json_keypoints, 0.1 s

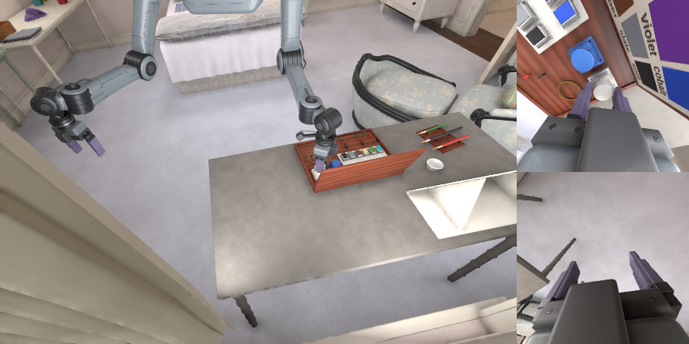R 519 -439 216, 0 0 -100, 0 -100 0, 94. L 334 404 78, 0 0 -100, 97 -24 0, 41. Base. Camera 992 375 789, -62 -22 -75, -23 97 -9
{"right": {"points": [519.2, -438.8, 336.3, 519.2, -381.8, 216.3, 519.2, -495.8, 216.3]}, "left": {"points": [334.0, 404.0, 197.5, 363.1, 397.0, 77.4, 304.3, 411.8, 77.6]}, "base": [0.0, 0.0, 0.000]}

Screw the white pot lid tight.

{"right": {"points": [519.4, -438.9, 336.3, 519.4, -381.9, 216.3, 519.4, -495.9, 216.3]}, "left": {"points": [334.2, 404.2, 197.5, 363.4, 410.7, 77.4, 304.0, 398.2, 77.6]}, "base": [0.1, 0.1, 0.000]}
